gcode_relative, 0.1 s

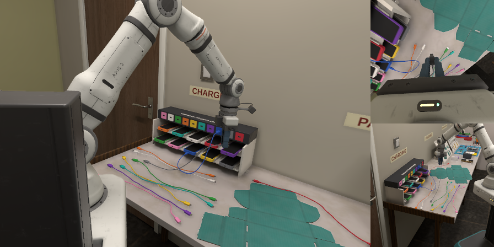R 239 -506 205, 0 0 -100, -99 14 0, 11. Base. Camera -480 -135 537, 91 -26 -31, -25 -97 7

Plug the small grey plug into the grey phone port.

G91 G1 X7.2 Y0.8 Z5.5 A0.1 B0.1 C3.4 S0.0
